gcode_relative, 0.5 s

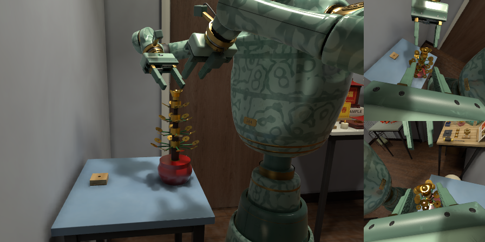R 393 -87 309, -13 75 -65, 99 17 0, 59. L 387 31 348, 1 -76 -65, -100 -1 -1, 40. Base. Camera 744 632 383, -46 -86 -23, -88 47 2

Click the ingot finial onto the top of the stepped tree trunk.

T1 G91 G1 X11.7 Y-65.7 Z56.8 A0.1 B0.6 C-0.1 S58.7
